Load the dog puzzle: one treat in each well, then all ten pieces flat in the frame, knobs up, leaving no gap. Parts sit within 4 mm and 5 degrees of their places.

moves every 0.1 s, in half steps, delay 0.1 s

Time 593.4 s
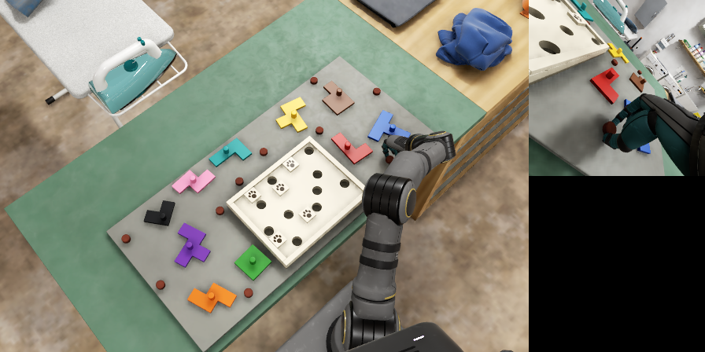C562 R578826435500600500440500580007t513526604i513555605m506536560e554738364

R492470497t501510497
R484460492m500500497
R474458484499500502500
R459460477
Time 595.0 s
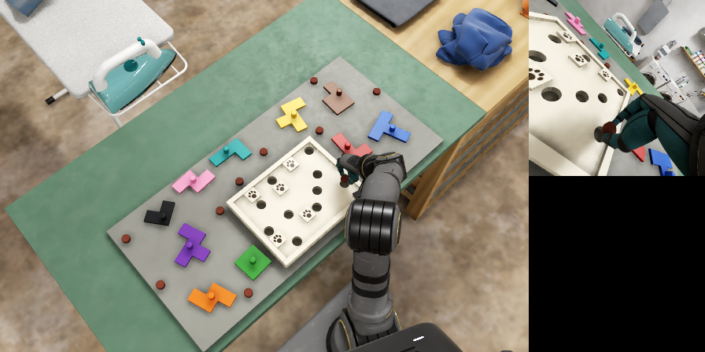C562 R545816415500600500440499580008t513526604i513554605m506537553e542718341

hold
hold
hold
R503502499
R505504498
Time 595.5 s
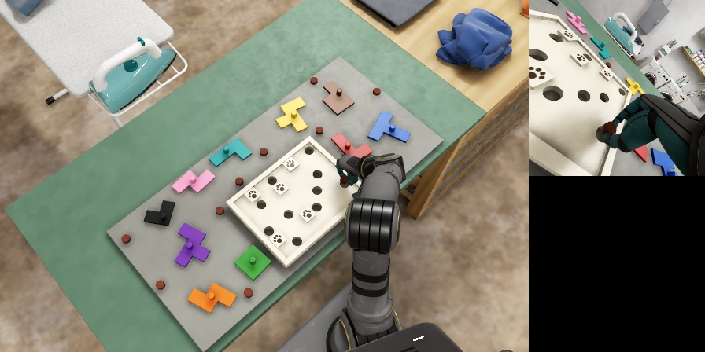C562 R545817415500600500440500580008t513526604i513554605m506537553e542718342

R505508498
R502508501
R500510500
R499510502t500508498i501492498
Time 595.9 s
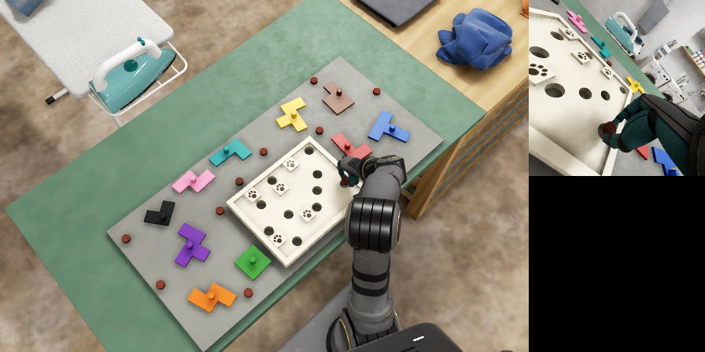C562 R546818415499600500440500580008t513526604i513554605m506537553e542719343

R500508500t500503499i500497499
R499506502t500499500i500501500
Rt500499500i500501500
Rt500498500i500502500
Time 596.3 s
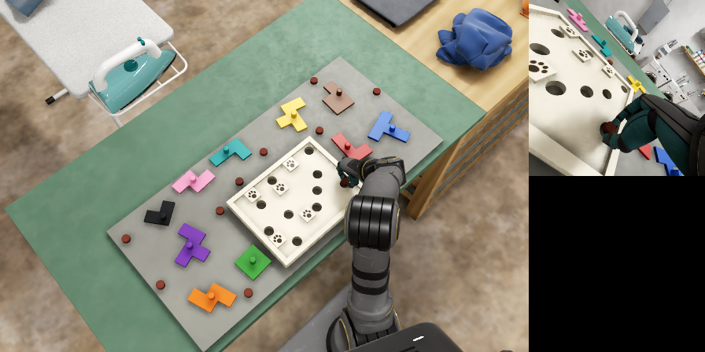C562 R546820415500600500440500580009t513525604i512556605m506537553e542719344

R500500500t500498500i500502500
Rt500498500i500502500
Rt500497500i500501500m500500502
R499498502m500500505
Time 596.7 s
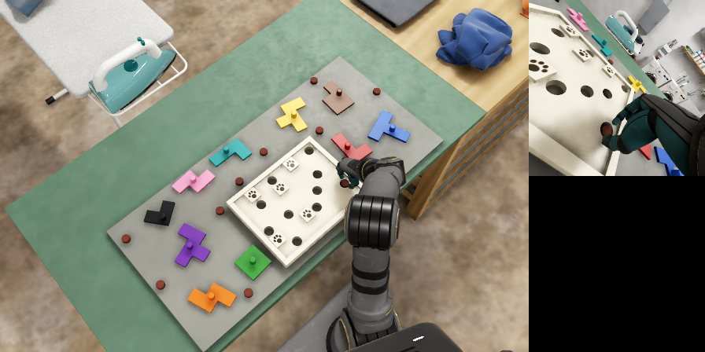C562 R546820415500600500440500580013t513523604i512558605m506537553e542719344

R497486509
R493472521t500497500i500502500m499500505
R485468543t500497500i500503500m499500502
R477474570m500500502
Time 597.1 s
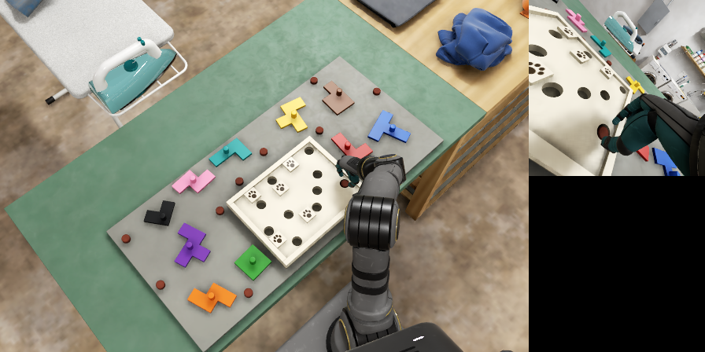C562 R545818416500600500440500580016t513520604i512559605m506537558e542719343

R466486601m500500502
R458494623
R452502636m500500502e467576580
R450508635
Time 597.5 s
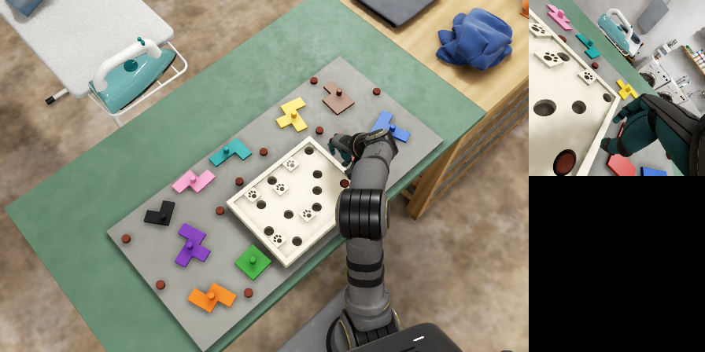C562 R539815435500600499440500580019t512518604i512562605m505537561e537728355

R455516620
R465522598
R477528566
R486528540
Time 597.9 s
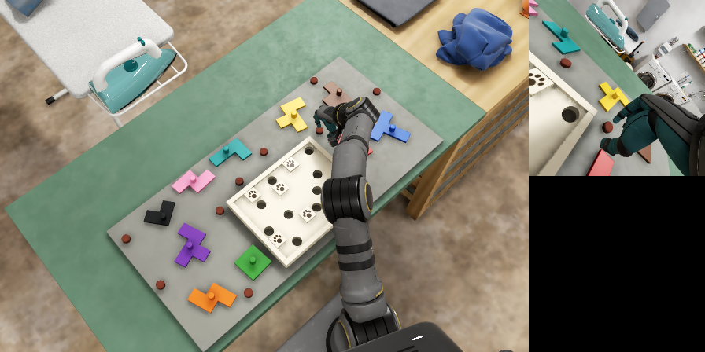C562 R532817454500600499440501580019t512518604i512562605m505537562e534741364

R493522519
R499514508
R499508502
R500504500
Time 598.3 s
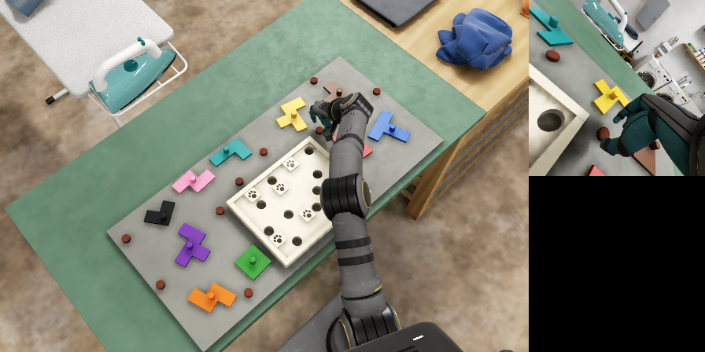C562 R530821459500600500440500580019t512518604i512562605m505537562e535747368

hold
hold
R500500500
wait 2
R500512500
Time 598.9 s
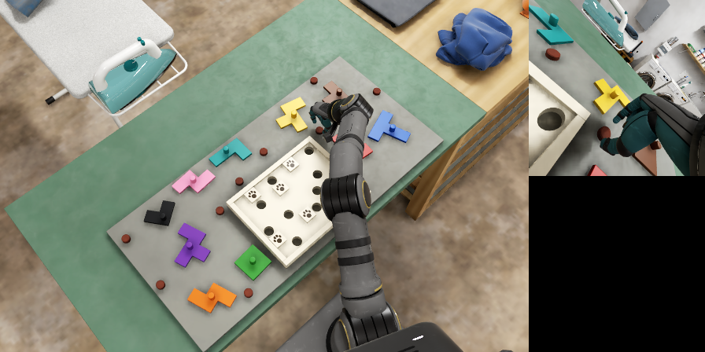C562 R530822459500600500440500580019t512518604i512562605m505537562e535747368

R500522500t500503500i500497500
R500522500t500505500i500495500
R500514500i500495500
Rt500504500i500495500
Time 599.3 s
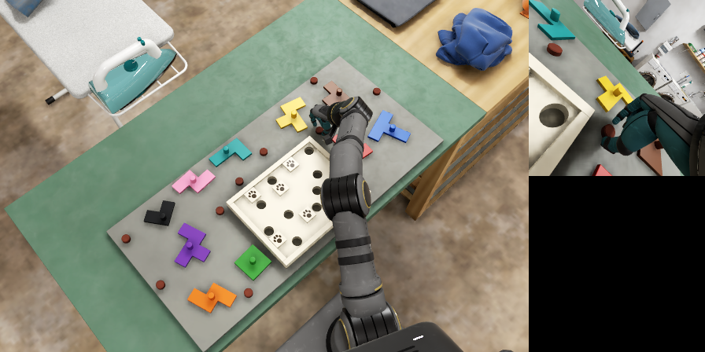C562 R530825459500600500440500580014t513521604i513558605m505537562e535748369

Rt500504500i500495500
R500500500i500494500
Rt500501499i500497499
Rt500505499i501494498m500500499
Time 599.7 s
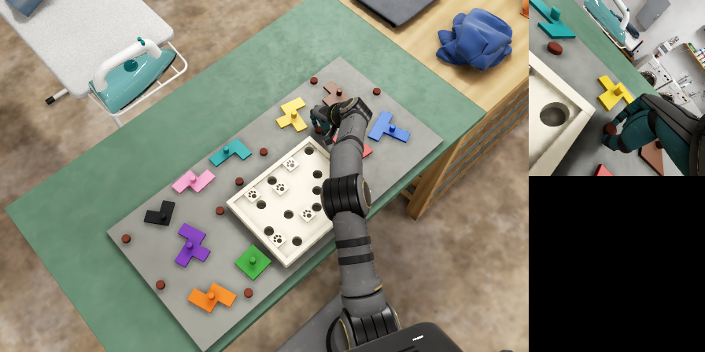C562 R530826459500600500440500580010t513523605i512555606m505537562e535749369

Rt501510498i502491497m500500497
Rt501511497i502490497
R500496500t501511497i501490497m500500497
R499482497t501511497m500500497
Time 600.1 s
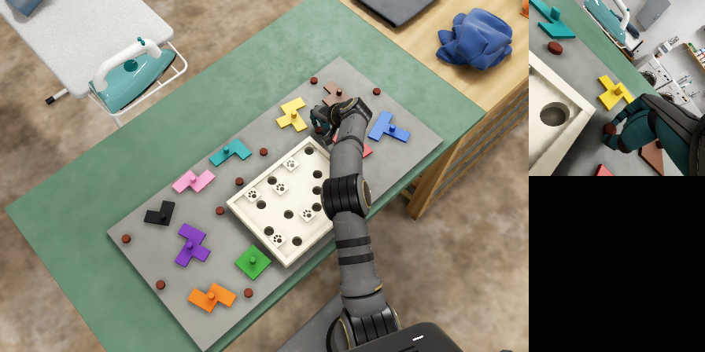C562 R530826459500600500440500580009t513524604i513554605m505537559e535749369

R499464491i501489497
R497450478500498500500m500500497
R497446461500496500500
R496454439498490499500
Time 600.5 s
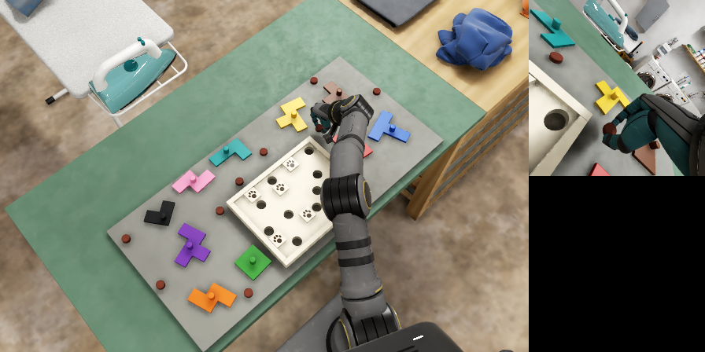C562 R530819457500600500439499580008t513524604i513553605m506537556e535745367

R495464420498484499500m500500498
R490478397498478499500e496428439
R488488377500474500500
R488496360498470499500
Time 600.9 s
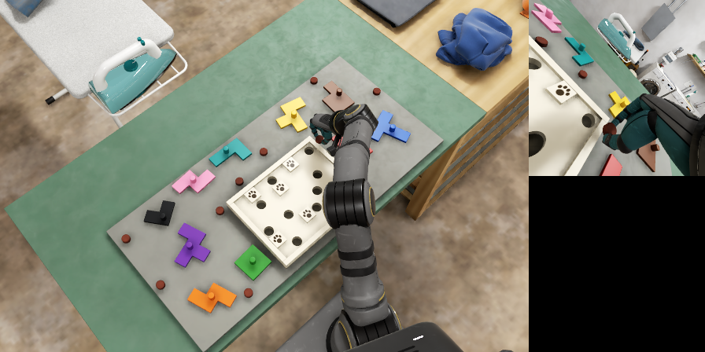C562 R529814442500600500432500573008t513524604i513553605m506537554e534732358

R488500354498468499500
R488500356498468499500
R489502364498472499500
R490506384498476499500
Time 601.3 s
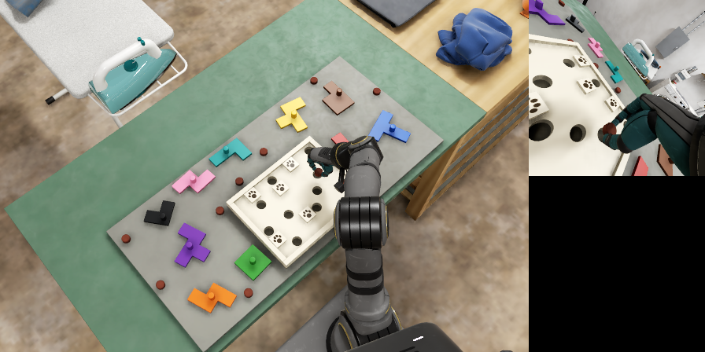C562 R527813416500600501419499559008t513524604i513553605m506537554e537720344

R492510404498482499500
R494514432
R496516456
R497516480
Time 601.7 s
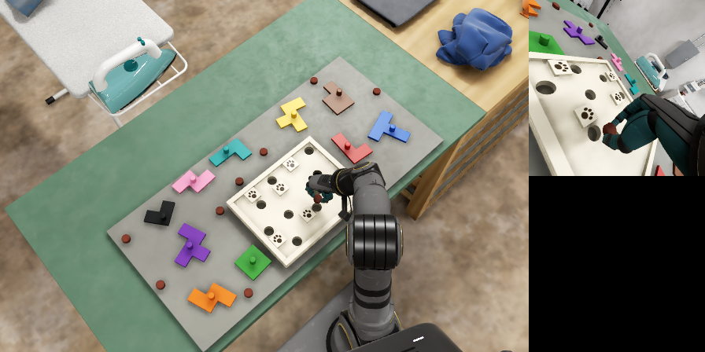C562 R526815400500600501414500551008t513524604i513553605m506537554e541714333

R498514493
hold
R500506500
hold
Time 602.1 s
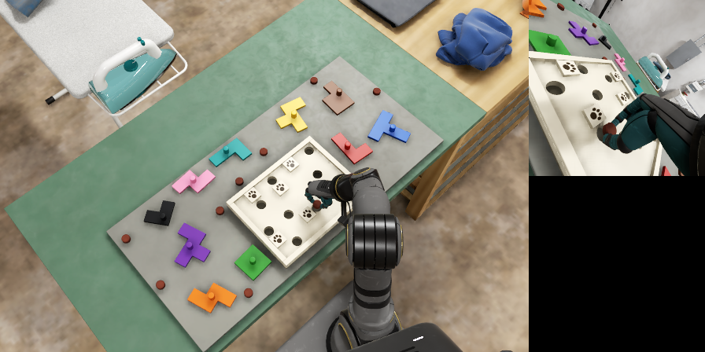C562 R526817398500600501414500551008t513524604i513553605m506537554e541714333

hold
hold
R501504503
R501510503
R501512503
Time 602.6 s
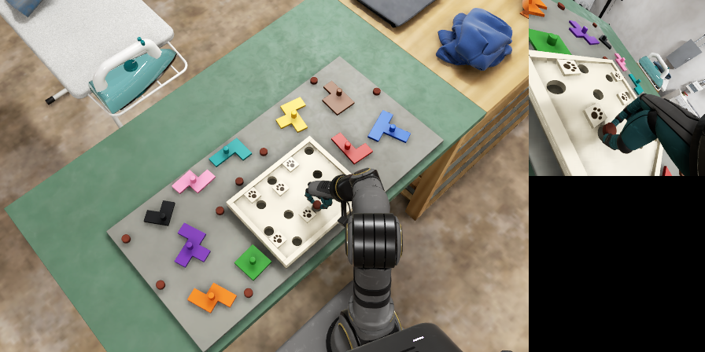C562 R526818398500600500414500551008t513524604i513553605m506537554e541714333

R499512502t501508498i501492498m500501499
R500508500t500503499i500497499m500500499
R500506500t500499500i500501500m500499500
Rt500499500i500501500m500499501
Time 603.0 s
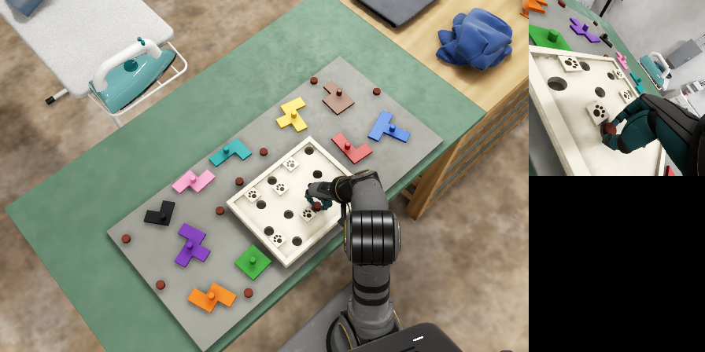C562 R526820398500600500414500551010t513524604i513554605m506538553e540715335

Rt500498500i500502500m500500501
Rt500498500i500502500
Rt500497500i500502500
Rt500499500i500502500m500500502
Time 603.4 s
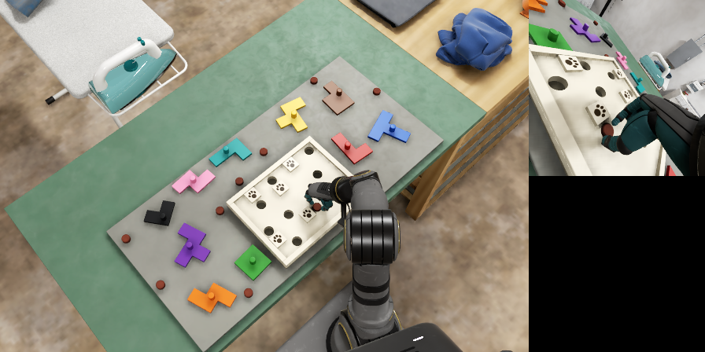C562 R526820398500600500414500551013t512521604i513557606m506537554e540715335

R497496501t500499500m500500505
R489484500m500500505
R473470497t500498500i500502500m500500505
R436466490500498500500t500497500i500503500m500499503
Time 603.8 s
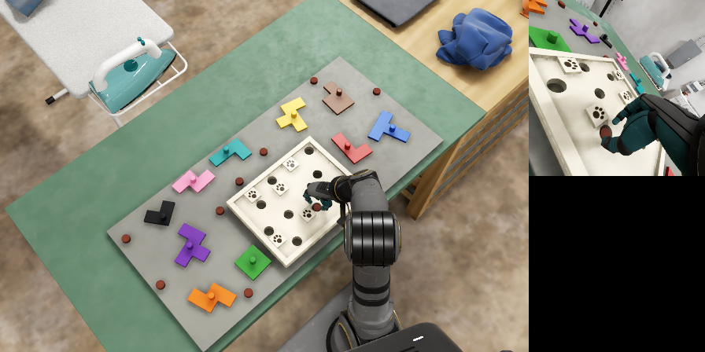C562 R525819398500600501414500551015t512520604i513558606m506537559e540715335

R397470485m500500503
R367482480498496499500
R350494479499496502500
R342500478499494502500
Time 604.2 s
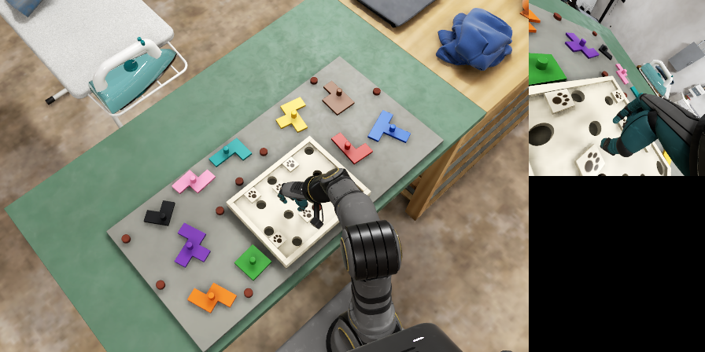C562 R507814395501600500413501550019t512518604i513561606m506537562e539713329

R341502475499494502500
R341502475500494500500
R343500476502494501500
R341500475501494503500
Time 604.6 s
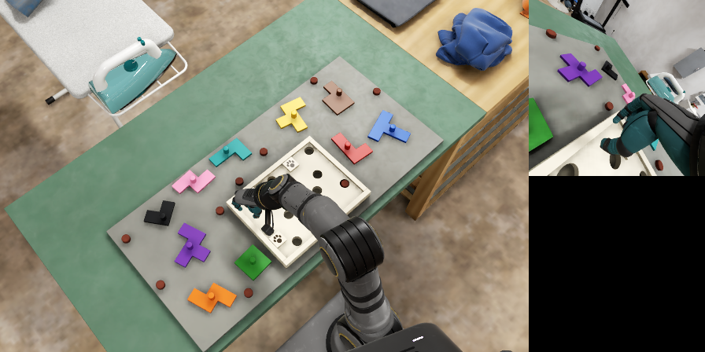C562 R478815390501600500411501546019t512518604i513561606m506537562e532715330

R341500475499494502500
R340502477499494502500e412540496
R340502477
R340502477502496501500
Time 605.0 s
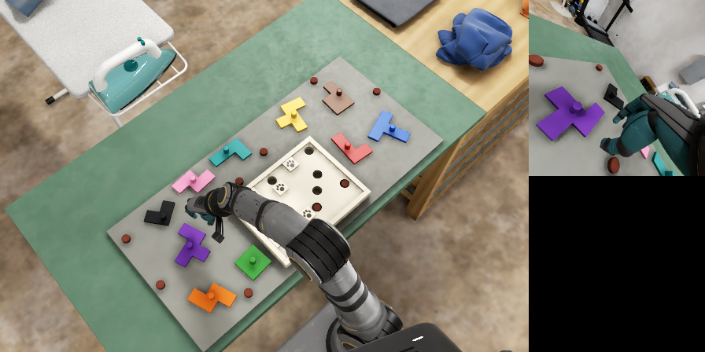C562 R450815385501600499410501543019t512518604i513561606m506537562e518720331

R343502476501494503500
R349502478501494503500
R356506481
R374512483502496501500
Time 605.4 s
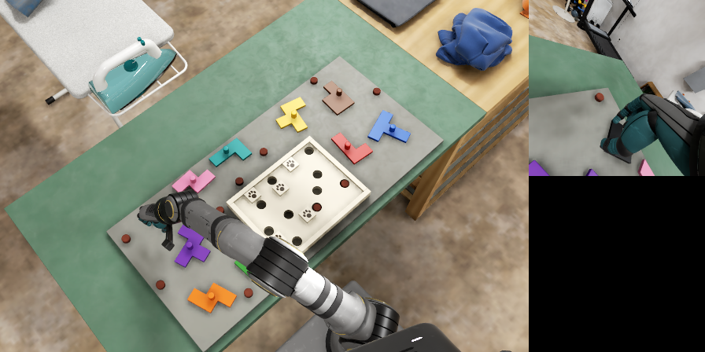C562 R421815381500600499409501540019t512518604i513561606m506537562e501731328

R398520487
R433524491
R463528497
R485522501
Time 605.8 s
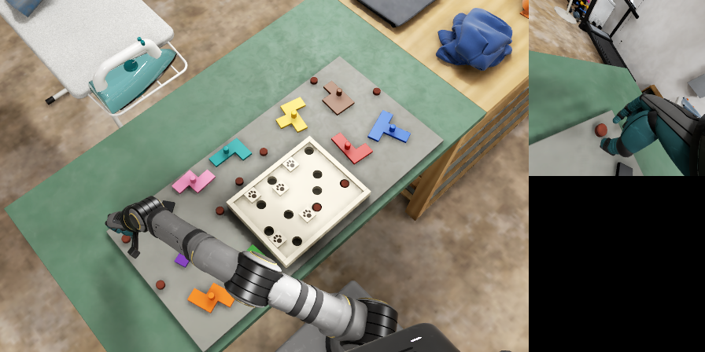C562 R404819378501600500408501539019t512518604i513561606m506537562e490746327

R495514502
R499508502
R501504503
hold
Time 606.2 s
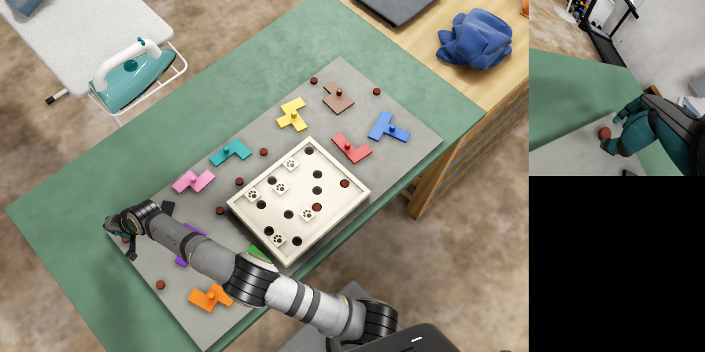C562 R403822378500600500408500539019t512518604i513561606m506537562e488749327

hold
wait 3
R503498503
hold
hold
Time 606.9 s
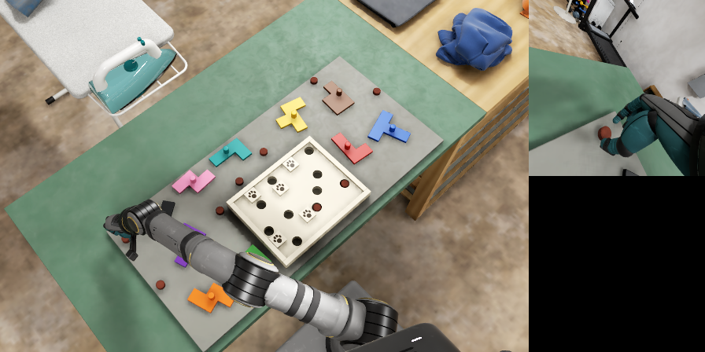C562 R403822378500600500408500539019t512518604i513561606m506537562e488749327

R502498501
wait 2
R502510501
R501520503t500503500i500496500
R501522503t500505500i500494500
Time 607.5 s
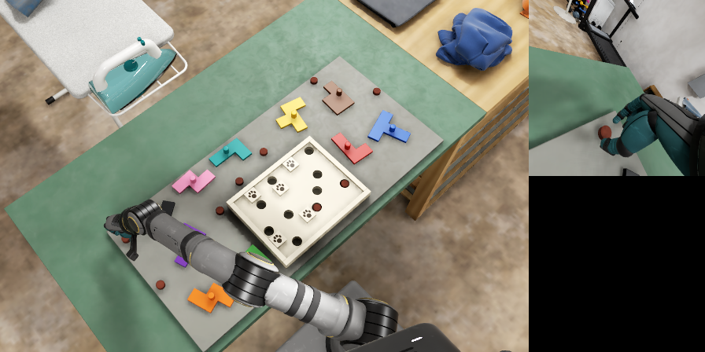C562 R403823378500600500408500539019t512518604i513561606m506537562e489749328

R501514503i500494500
R502506501t500504500i500494500
R502502501t500504500i500494500
Rt500501500i500498499
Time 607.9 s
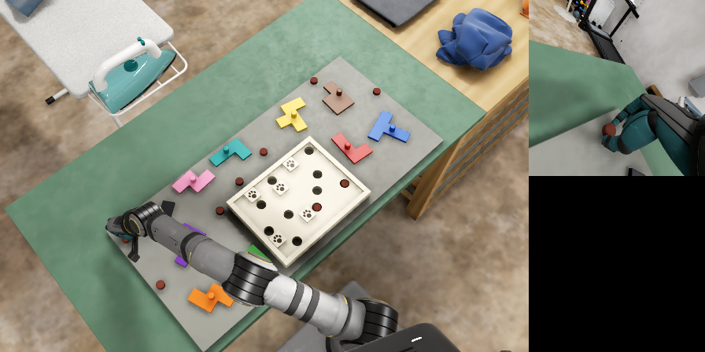C562 R403825378500600500408500539011t512522604i513555606m506537562e488751328

Rt501503499i501495498
Rt501507498i502491497m500500498
Rt501511497i502489497m500500497
hold
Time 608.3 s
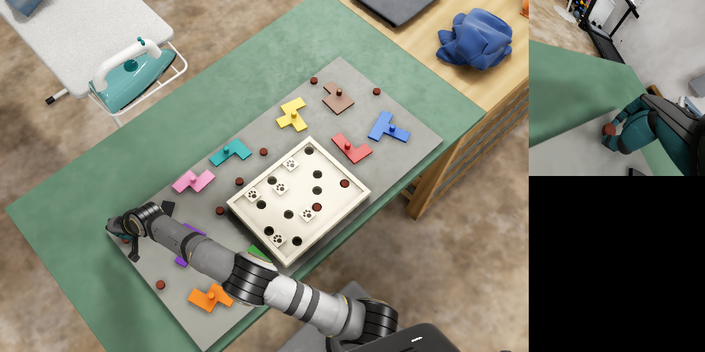C562 R403826378500600500408500539009t513523604i513553605m506537561e488751328

R502496501m500500497
R506480502
R516460503m500500497
R542446507500496500500
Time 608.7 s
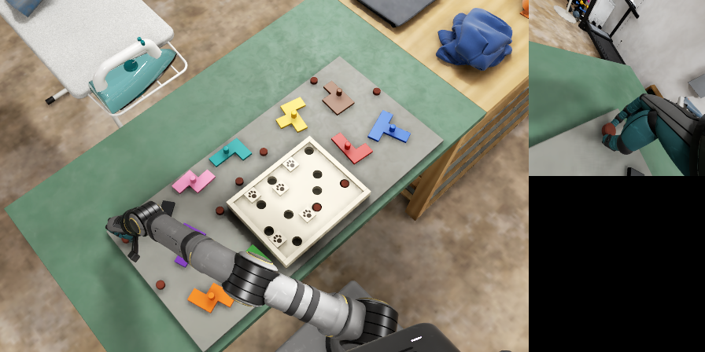C562 R403824378500600500408500539009t513523604i513552605m506537558e488750328

R574444512498490499500e545422499
R611458516498480499500m500500498
R638474519498472499500
R654488521500464500500
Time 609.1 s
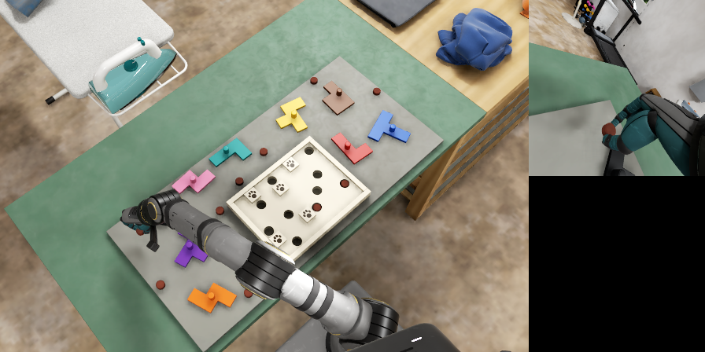C562 R417815380500600500405500532009t513523604i513552605m506537555e496738328

R658492520500460500500m500500498
R660496521500460500500
R660496521498460499500
R660496521498460499500
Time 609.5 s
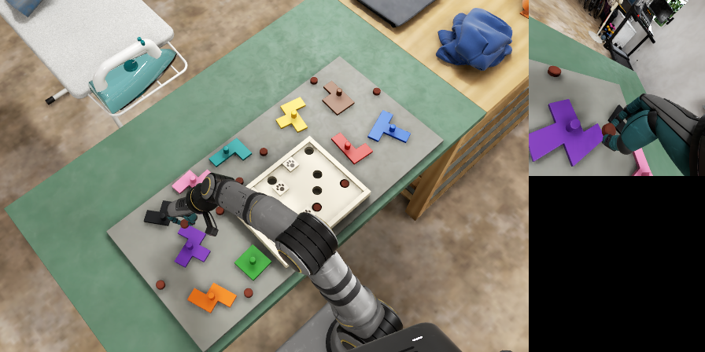C562 R446814384499600501400499509009t513523604i513552605m506537553e514725336

R660496521499460497500e556480509
R660498521499460497500
R658498520498460499500
R656498521498462499500
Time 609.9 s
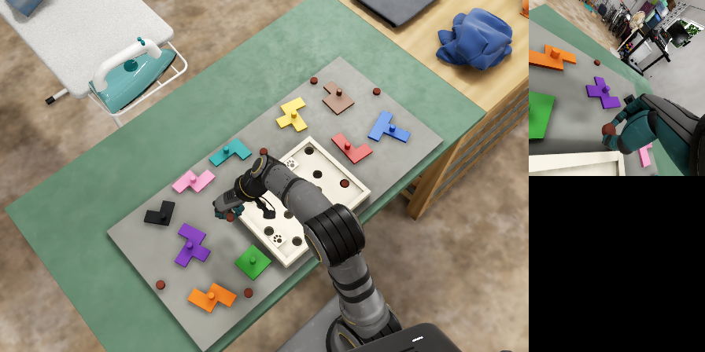C562 R474813388500600501401500484009t513523604i513552605m506537553e525720338

R648498521498466499500
R629502518497474497500
R607506515497482497500
R577512510499490497500
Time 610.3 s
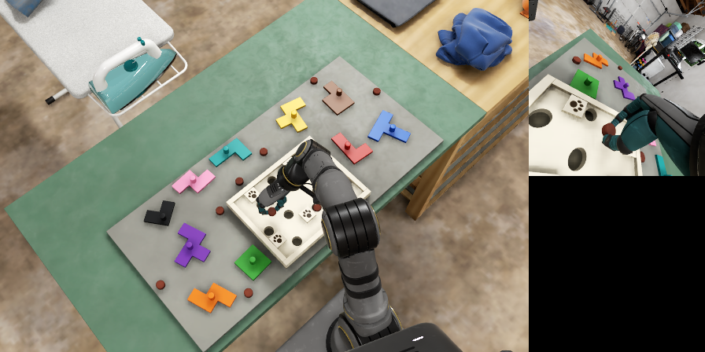C562 R499813391500600500406500466009t513523604i513552605m506537553e532720341

R550516507
R526516505
R511512504
R502508501
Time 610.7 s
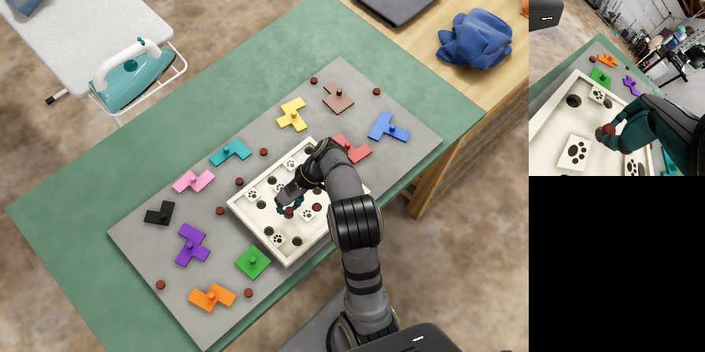C562 R508816393500600500407500463009t513523604i513552605m506537553e535721344

R500506500
Rt502510497m500501499
hold
hold
